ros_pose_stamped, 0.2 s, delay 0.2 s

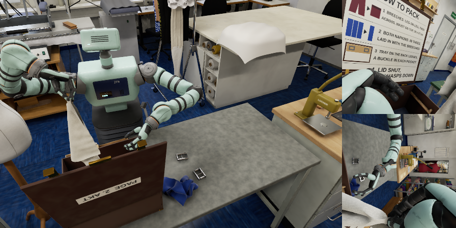R 554 -128 531, 60 18 -78, -28 96 0, 0, tips 16 38 103, 19 47 106, 5 37 102. L 560 34 289, -9 -91 -41, -99 10 1, 46, tips 12 -10 104, 18 -68 105, 4 -69 105. Base. Camera 1250 46 935, -77 20 -61, 27 96 -2
right_pose: {position: {x: 0.5540, y: -0.1284, z: 0.5310}, orientation: {x: -0.133, y: 0.934, z: 0.047, w: 0.327}}
right_gripper: {position: 0.0000}
right_thumb: {thumb_x: 0.0158, thumb_y: 0.0377, thumb_z: 0.1027}
right_index: {index_x: 0.0186, index_y: 0.0472, index_z: 0.1064}
right_middle: {middle_x: 0.0053, middle_y: 0.0367, middle_z: 0.1016}
left_pose: {position: {x: 0.5597, y: 0.0340, z: 0.2894}, orientation: {x: 0.564, y: -0.621, z: 0.363, w: 0.405}}
left_gripper: {position: 0.0455}
left_thumb: {thumb_x: 0.0125, thumb_y: -0.0102, thumb_z: 0.1041}
left_index: {index_x: 0.0176, index_y: -0.0680, index_z: 0.1052}
left_middle: {middle_x: 0.0038, middle_y: -0.0687, middle_z: 0.1047}
base: {forward: 0.0000, left: 0.0000, turn_left: 0.000}

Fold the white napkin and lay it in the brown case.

right_pose: {position: {x: 0.5512, y: -0.1284, z: 0.5312}, orientation: {x: -0.178, y: 0.929, z: 0.062, w: 0.317}}
right_thumb: {thumb_x: 0.0177, thumb_y: 0.0683, thumb_z: 0.0826}
right_index: {index_x: 0.0156, index_y: 0.0194, index_z: 0.0911}
right_middle: {middle_x: 0.0039, middle_y: 0.0322, middle_z: 0.0988}
left_pose: {position: {x: 0.5596, y: 0.0345, z: 0.2900}, orientation: {x: 0.565, y: -0.621, z: 0.366, w: 0.402}}
left_gripper: {position: 0.0458}
left_thumb: {thumb_x: 0.0126, thumb_y: -0.0103, thumb_z: 0.1042}
left_index: {index_x: 0.0177, index_y: -0.0686, index_z: 0.1053}
left_middle: {middle_x: 0.0034, middle_y: -0.0692, middle_z: 0.1047}
